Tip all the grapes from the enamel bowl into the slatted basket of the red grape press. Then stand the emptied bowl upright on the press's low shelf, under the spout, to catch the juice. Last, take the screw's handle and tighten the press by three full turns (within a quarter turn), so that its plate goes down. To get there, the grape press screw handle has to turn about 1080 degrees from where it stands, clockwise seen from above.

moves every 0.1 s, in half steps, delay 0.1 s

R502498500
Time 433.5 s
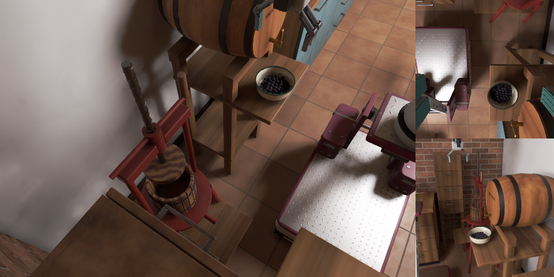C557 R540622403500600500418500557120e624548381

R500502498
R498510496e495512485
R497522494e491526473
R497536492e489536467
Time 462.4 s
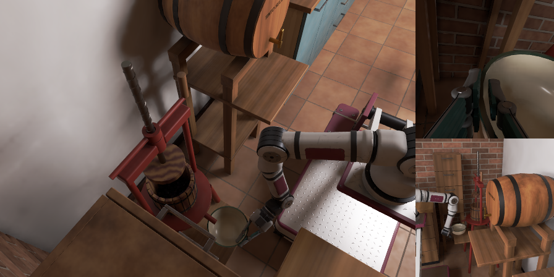C557 R512819328429538441431478569008e543709374

R472524499
R482518498
R490514497
R494510499
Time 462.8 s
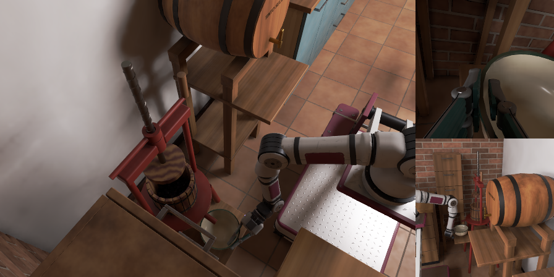C557 R507824327428539442432478569008e544713372

R496508500
R498506500
R498506500
R498508500502500502533
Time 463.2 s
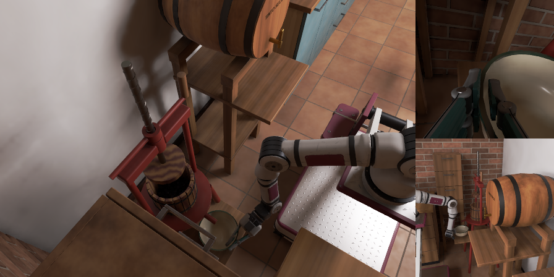C557 R506827327428539442432478569008e545716371

hold
R502502502
hold
hold
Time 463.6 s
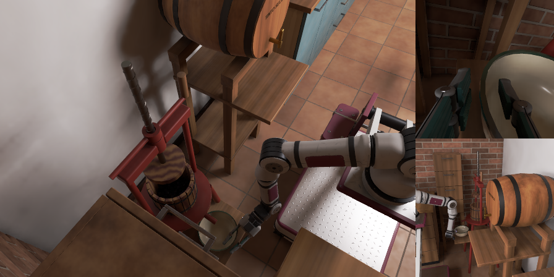C557 R506828327428539442432477569041e545717371

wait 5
R502494500
hold
hold
hold
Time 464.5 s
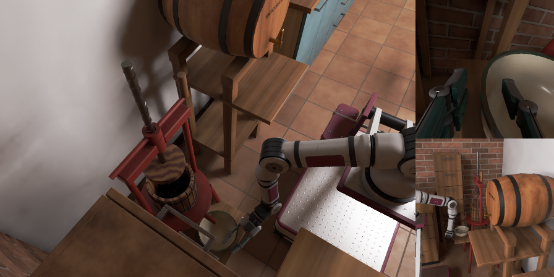C557 R506828327428539442432476569041e545716371

R510476503505500494500
R520454504511500489500
R525432506513500487500
R531418509511500489500
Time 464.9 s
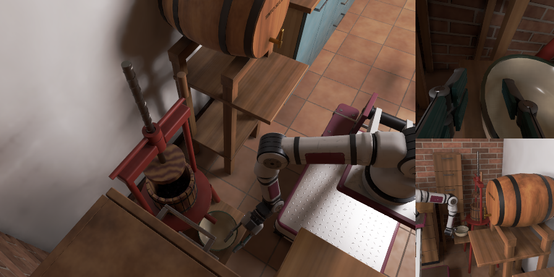C557 R510817329431548446430476568041e541704371

R531404513507502495500
R529398515498506500500e496412526
R526396519494506501500
R522394524494506501503
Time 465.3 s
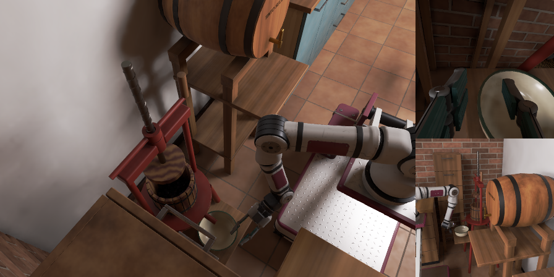C557 R516798332430549449433477570041e539683375

R515396532494508503500
R510398541494510503500
R506400547494510501500
R501400550494510501500
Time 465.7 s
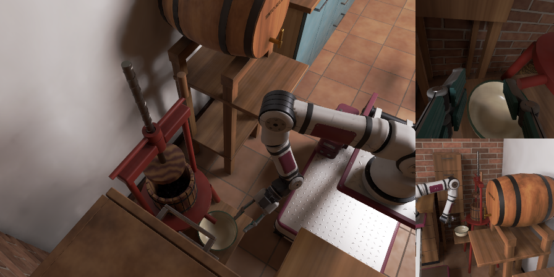C557 R518777340426547452438480576044e543663381

R497402554494510503500
R494404558494510503503
R493404556492510501500
R493404554492512501504e554410525
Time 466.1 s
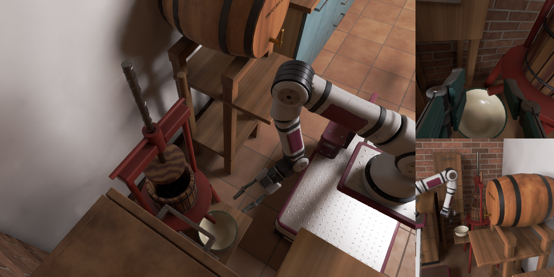C557 R517753354421544457446483582049e552642387

R493404552494512503500e558410520
R495402548494510503500
R498402542494510503500
R498398540494510503504
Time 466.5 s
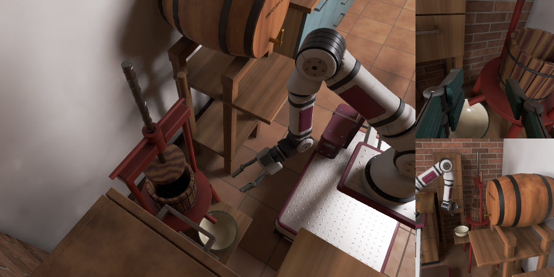C557 R516735363417541461452486587049e566622389

R498398538494510503500
R498398540494512503500
R496398540494512503500
R496400540494512503504
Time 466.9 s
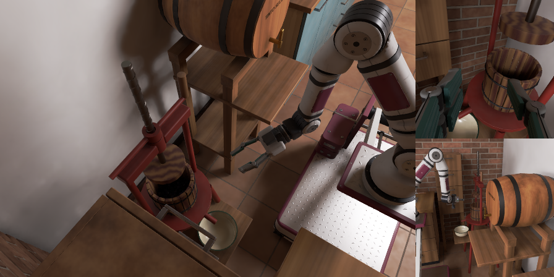C557 R515713372413537467460489591053e583603384

R492400541496512504500
R490400543496512504500
R485402547494512501500
R481404550494512501503
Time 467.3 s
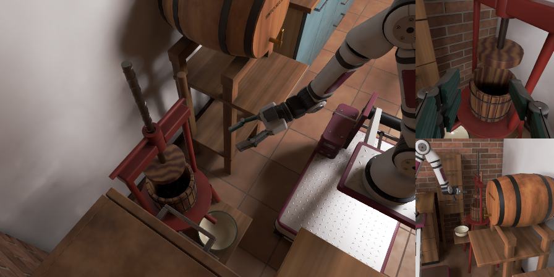C557 R513691381410535473469493595057e600592375

R477408554494512501500
R473412556496512500500
R470414559496512500500
R470414559496514500500
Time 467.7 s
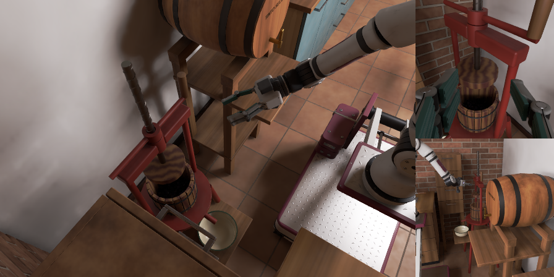C557 R506670395408534481479497598060e611587369

R470416559496514502500
R470424557496512502500
R473438550496510502500
R479454534498506502500
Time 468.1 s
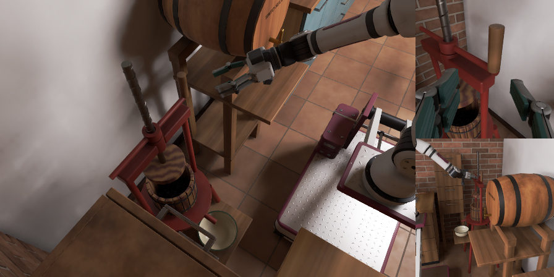C557 R500656406407533487486500599060e613586368

R490476519
hold
R502496500
hold
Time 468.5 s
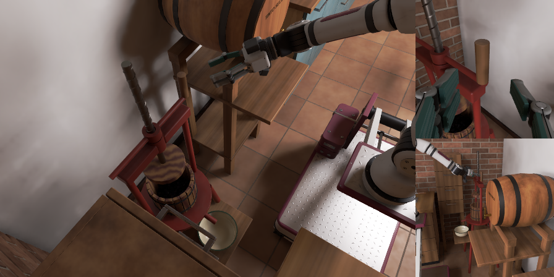C557 R498654408406533488487500599060e613586368

R498496500500500502497
R482496498499500510500
R462496494496500518495
R441498490496498522500e457520534
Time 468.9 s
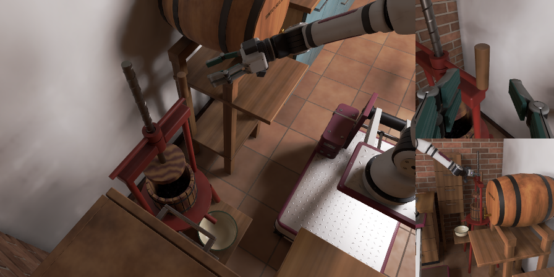C557 R494653407404526488488500599053e609587370

R429498489498498526500
R431502491498500524500
R437504490496498518500
R446506495497498514500
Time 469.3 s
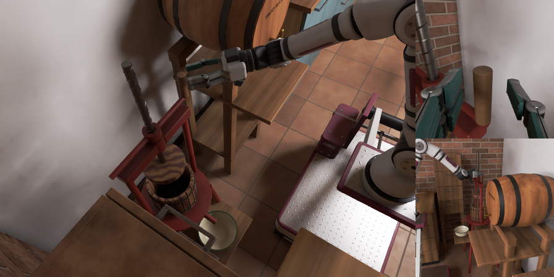C557 R478654405402511486486500599053e598593377

R456506494499498512500
R476502496
hold
R504496500
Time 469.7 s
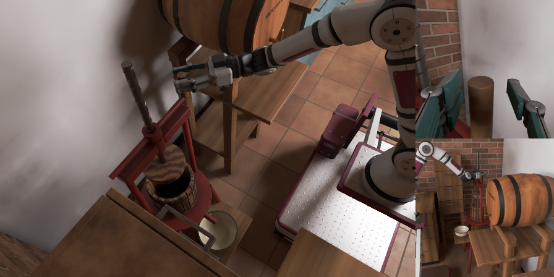C557 R472656404401505485485500599053e592597380

R504498500500500502469
hold
R502496500
hold
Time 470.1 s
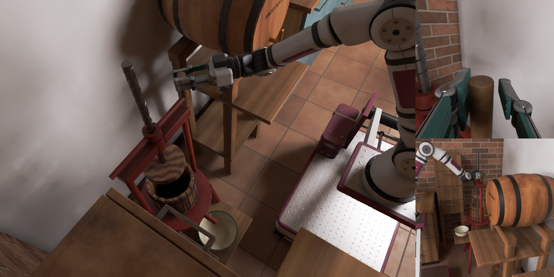C557 R472656403401505484484500599025e592597380

R506496505500502500500
R523496490500504504500
R543494472499506508496
R559494447497508508500
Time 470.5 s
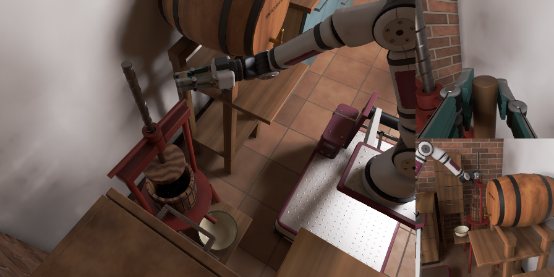C557 R476656401401502488488500599025e594595377

R563494428499508508500
R555494411499508510500
R541494404499508510500
R524496398499510506500
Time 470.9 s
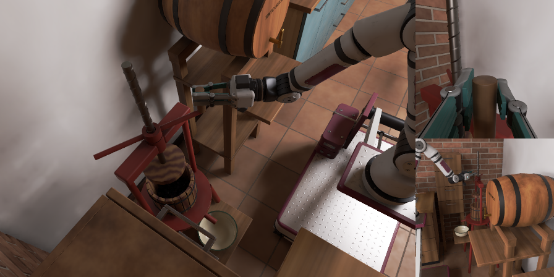C557 R489655381400495498498500600025e601590367

R510496392499508506500
R494496391499508506506
R482496394499508506505
R468496396500508504500
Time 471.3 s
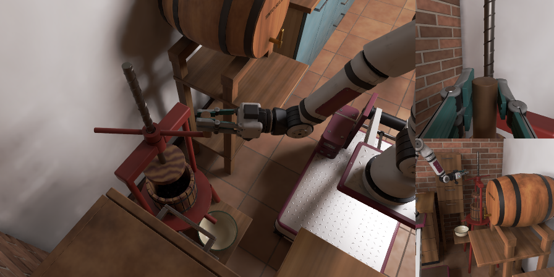C557 R488655361401491506506500600025e600589358

R455496401500508502500e458516474
R444496410500508502500
R435496421500508502500
R422496428500508500500
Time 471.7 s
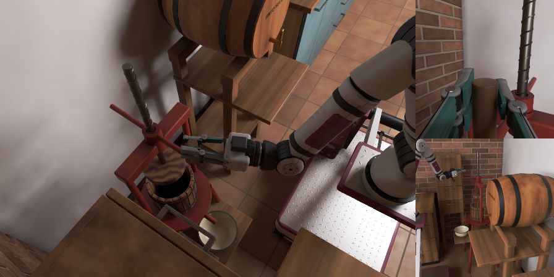C557 R476655342401490513514500599025e589594352

R417496442500508500500
R410496455498508498500
R405496469498508498500
R399496482498510498500e437548486
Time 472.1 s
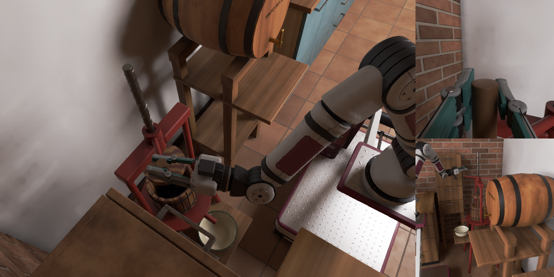C557 R456655332403491522522500598025e576602345

R400496496498510498500e439552490
R401496511498510496500e442554492
R401496525498510496500
R406496539498510496500
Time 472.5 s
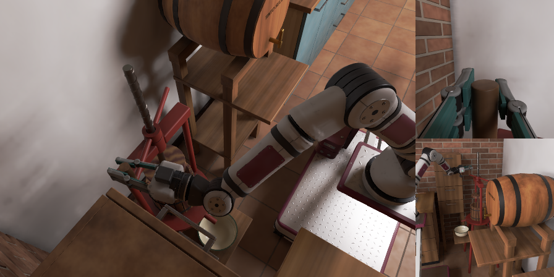C557 R431655335405495531531500595024e563614343

R415496552499512494500
R423498567497516494500
R432498578497514494500
R445496593496512496500
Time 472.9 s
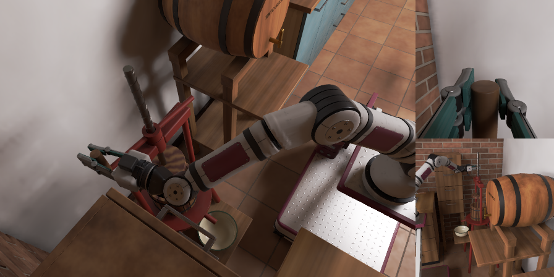C557 R416656346409500541541500591024e553627343

R460496603496512496500e472542538
R477496610496512496500
R493496612496510496500
R507494597496510496500
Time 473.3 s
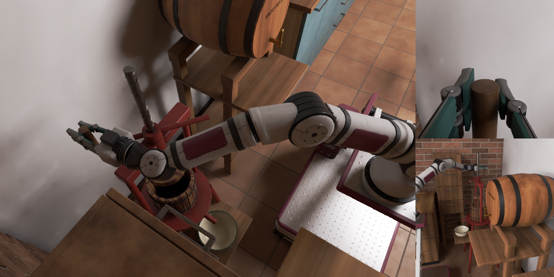C557 R408656367413506548548500588024e547636350

R517494570497508494500
R517492534
R515492515
hold
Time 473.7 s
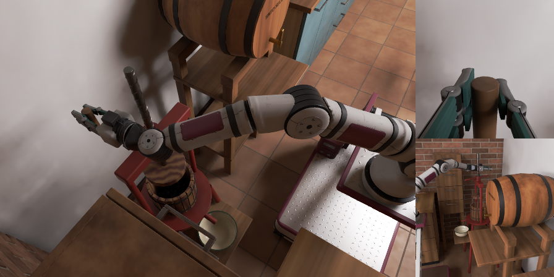C557 R408656376414509551551500586024e547635354

hold
R512492503500502500527
hold
hold
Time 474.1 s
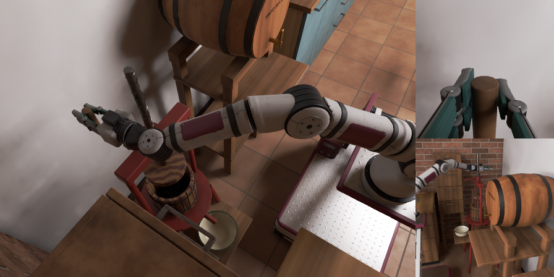C557 R409656376415509552552500586040e548635354

hold
R506496501
R523492490496502496500
R542486476495504491500
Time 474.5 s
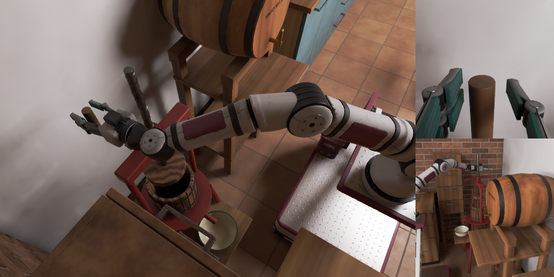C557 R411656375415511552552500585051e549632354

R564480460493504489500
R577480449491502487500
R582478442491500487500
R580480437493498487500
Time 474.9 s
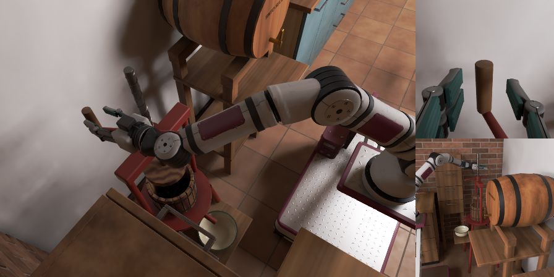C557 R426652365417521552553500585051e560616351

R580480437493494487500e561438496
R584478444493490487500e566438504
R589478470495484487500
R592480501495478489500
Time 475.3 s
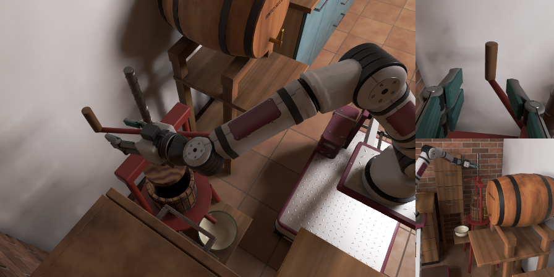C557 R447648354415531542544499590051e576602352

R587482534495476491500
R579486560497474492500
R561490578497472492500
R546490587497470494500
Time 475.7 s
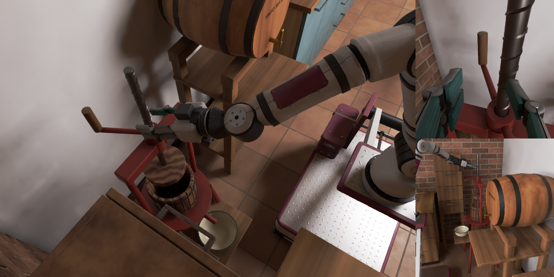C557 R461646365410535526527499596051e596590358

R520494580497472492500
R497500574499474492500
R477500570499474492500
R458500578499472492500
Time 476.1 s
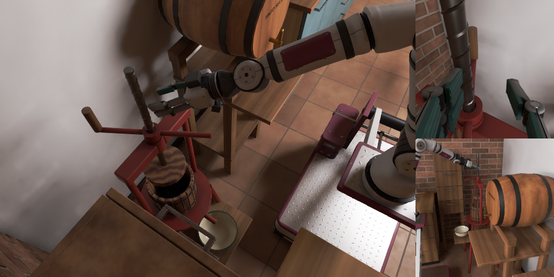C557 R461647381409541507507500600051e599591372

R441500567498470496500
R429506551498472500500
R422510519499474506500
R417514484499476512500
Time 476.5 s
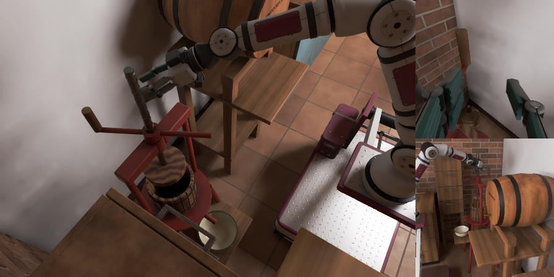C557 R446649391411543487486500599051e586604389

R417514466496480516500
R424512457496486516500
R432510459497488514500
R437510464497490512500
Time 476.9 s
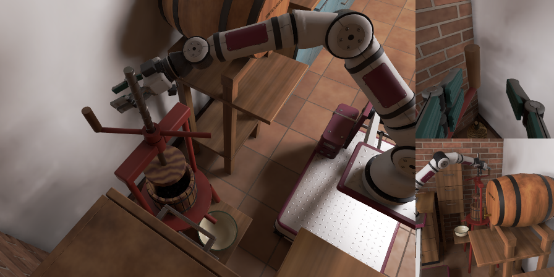C557 R428653383409534475473500596051e571620395

R441508470497492508500
R440506472499492506500
R442506474500494504500
R450508479500496502500
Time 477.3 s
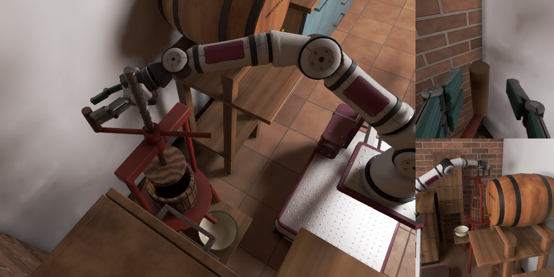C557 R413656377410531468467500594051e557633389

R463502484500498502500
R483498492
hold
hold
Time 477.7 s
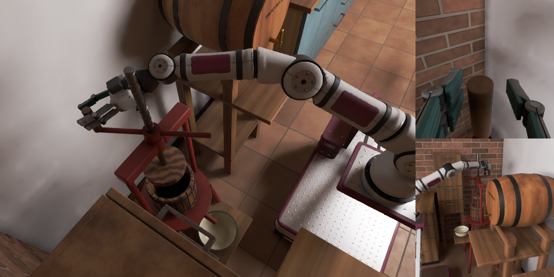C557 R409656375410530468466500594051e552640385

R502494500500500500470
R502496500
hold
R504494502500500502500
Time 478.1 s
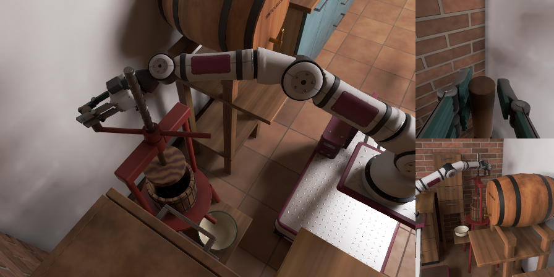C557 R409656375410530468466500594024e552640384

hold
hold
R508494525497502506496
R513494551497506512500
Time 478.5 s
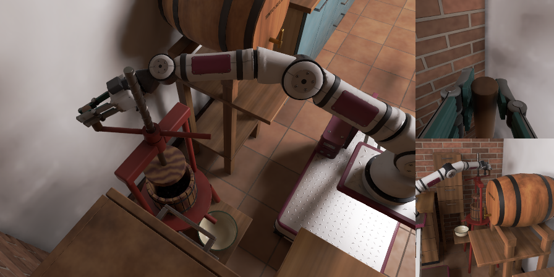C557 R410656378409527469468500595025e553640387

R525492577497506510500
R538494588497504506500
R554494590500506500500
R564494585503506494506
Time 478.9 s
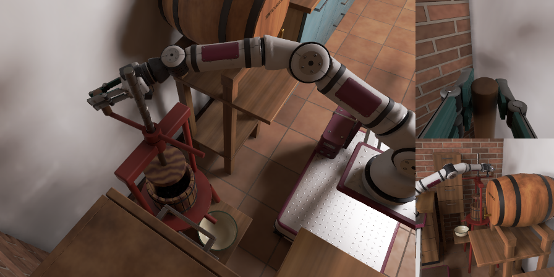C557 R418656396407524474473500596025e561637400

R575494574503506494500
R584494566503506494500
R591494553501508494500
R596494541501510494500
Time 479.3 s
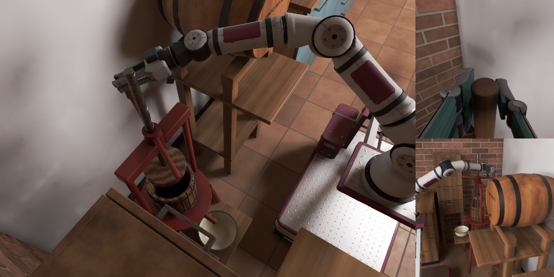C557 R434656407406528479478500598025e578627411

R602494528502508496500
R605494514502506496500
R602496500502508496500
R601496490503510494500
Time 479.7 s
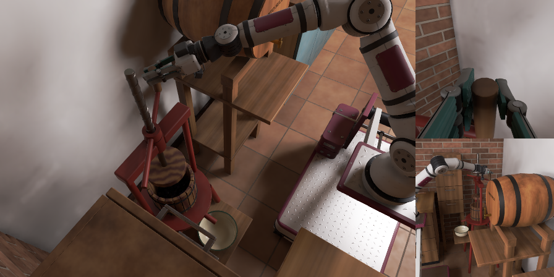C557 R455656410406530486485500599025e599619418

R599496475501508494500
R596496463500506496500
R587496450502506496500
R580496439500506496500
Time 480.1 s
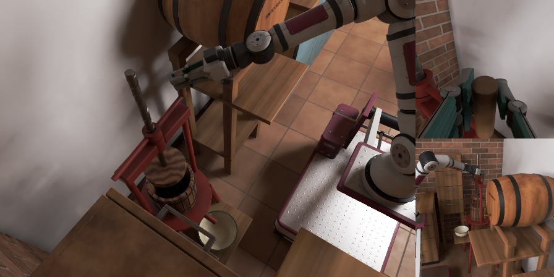C557 R475656402406533493493500600025e616611418

R569496426500508496500
R558498417500506498500
R545498406500504498500
R532498401500506498500e491464449
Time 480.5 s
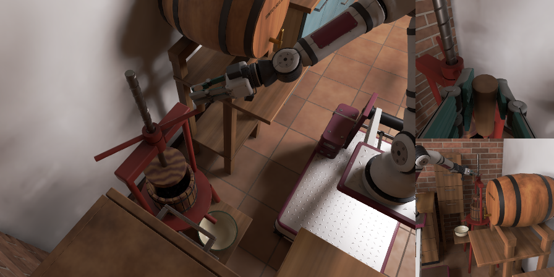C557 R488656385406534500500500600025e623602410

R514498395500506498500e473466443
R502498394500506500500e458468438
R486498394502506502500e444476436
R476498399502508502500e432482435
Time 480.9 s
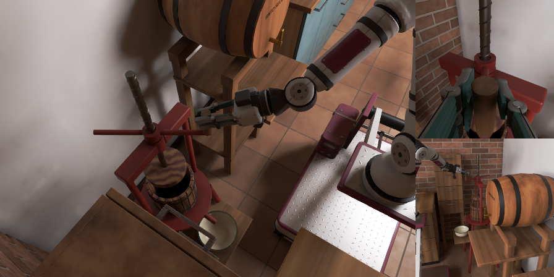C557 R489656363406534506507500600025e615596396

R463498402500508500500e423494440
R450498409500508502500e414508452
R440496416500506502500e405522461
R433496427500506502500e405530469
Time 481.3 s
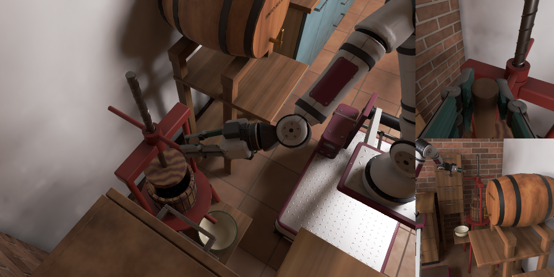C557 R476656342406532514515500599025e596597385

R424496438500506504500e402540471
R417496448502508504500e405548469
R409496461502508504500e411552467
R406496473500506504500e417556468
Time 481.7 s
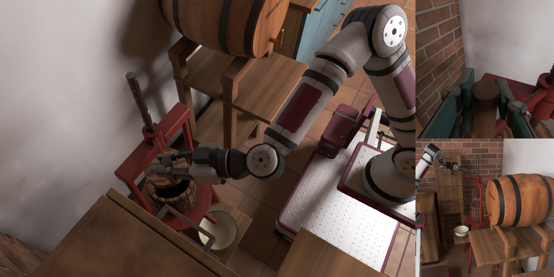C557 R459656333407530520521500598025e575607378

R405496489502508504500e424558471
R403496501501508506500e433558469
R404496515501510506500e437560468
R405496527501510506500e443562470
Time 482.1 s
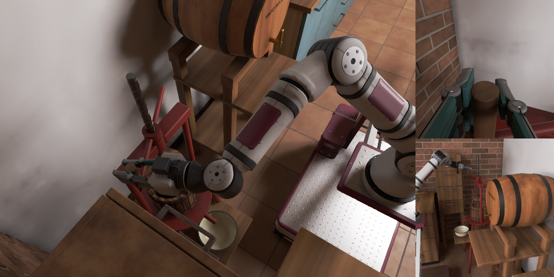C557 R435656333408527530531500595025e560620370

R410496542501510506500e450560475
R417496552501510506500e456558478
R427496565502514504500e462556478
R436496578502514504500
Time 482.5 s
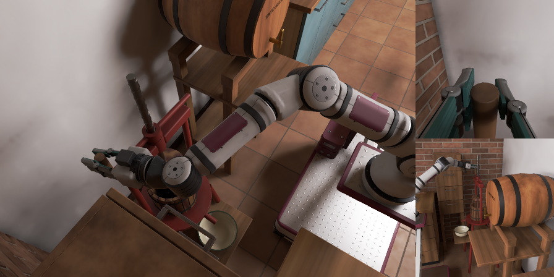C557 R419656343410524537538500592024e550632364

R447496591503512506500
R460498601503512506500
R478498608504514504500
R494496608502512504500
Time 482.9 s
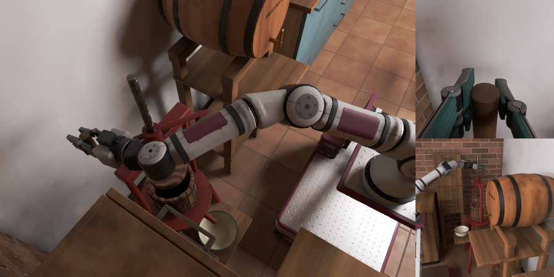C557 R409656361413520546547500588024e545642362

R507494593502510504500
R513494574502508504500
R514494538502504502500
R512494517
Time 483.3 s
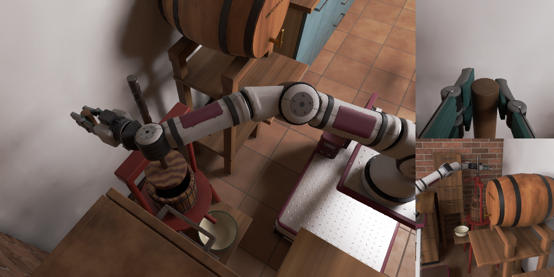C557 R409656376415517550551500586024e545643367

hold
hold
R510494505500500500527
hold
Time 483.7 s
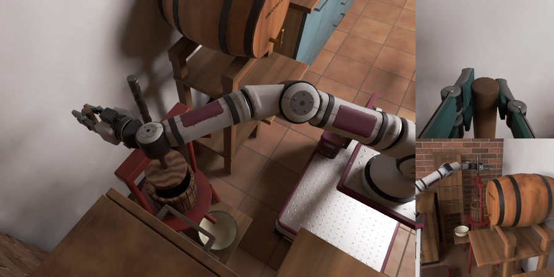C557 R409656376416517551552500586029e546642368

hold
hold
R515492493e505492511
R538486480500502500500e516470518
